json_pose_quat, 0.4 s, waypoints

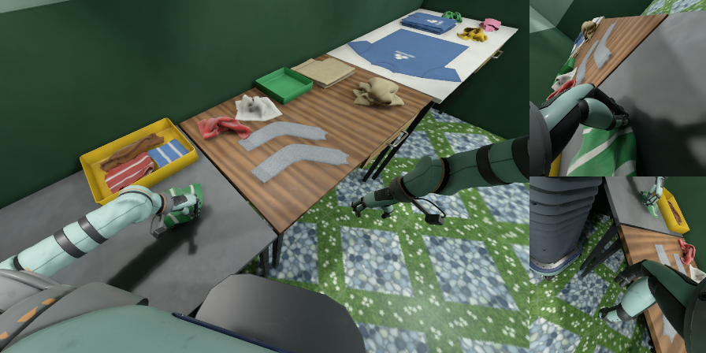R 423 -209 853, 0 -24 -97, 2 97 -24, 53, tips 13 7 104, 18 72 106, 3 72 105. L 325 324 797, -1 -2 -100, -86 51 0, 0, tips 12 -34 105, 18 -40 105, 3 -40 105. Base. Head 14 49. Camera 120 20 1381, 56 16 -81, 25 -97 -3
{"right": {"position": [0.423, -0.209, 0.853], "rotation": [0.001, -0.008, -0.993, 0.120], "gripper": 0.053, "thumb": [0.013, 0.007, 0.104], "index": [0.018, 0.072, 0.106], "middle": [0.003, 0.072, 0.105]}, "left": {"position": [0.325, 0.324, 0.797], "rotation": [0.009, 0.494, -0.869, 0.007], "gripper": 0.000, "thumb": [0.012, -0.034, 0.105], "index": [0.018, -0.040, 0.105], "middle": [0.003, -0.040, 0.105]}, "base": [0.000, 0.000, 0.000], "head": [0.250, 0.848]}

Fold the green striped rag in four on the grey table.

{"right": {"position": [0.422, -0.209, 0.853], "thumb": [0.013, 0.006, 0.104], "index": [0.018, 0.072, 0.105]}, "left": {"position": [0.321, 0.328, 0.813], "rotation": [0.010, 0.494, -0.869, 0.008], "thumb": [0.016, -0.063, 0.090], "index": [0.015, -0.022, 0.094], "middle": [0.005, -0.030, 0.100]}, "head": [0.248, 0.848]}
